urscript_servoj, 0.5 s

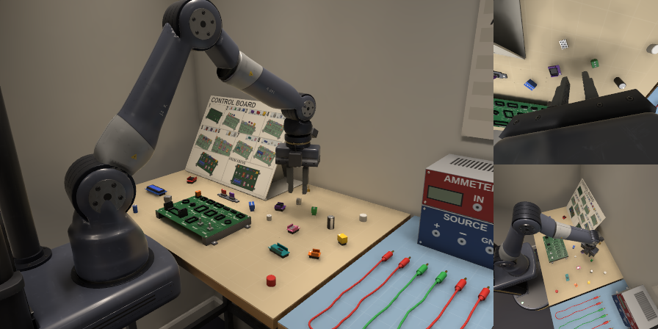R joints 11 42 78 1 59 -39, 549 -92 923, 0 1 -100, 47 -88 -1, 27. Torso joints 501. Base. Camera -193 -690 1315, 65 69 -32, 72 -69 -4
servoj([0.1913, 0.7405, 1.3671, 0.0131, 1.0330, -0.6861])
rq_move(193)
set_torso([0.501])
set_base([0.000, 0.000, 0.0000])

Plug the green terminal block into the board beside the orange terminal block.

servoj([0.2535, 0.8546, 1.2527, 0.0029, 1.0334, -0.7954])
set_base([0.000, 0.000, -0.0001])
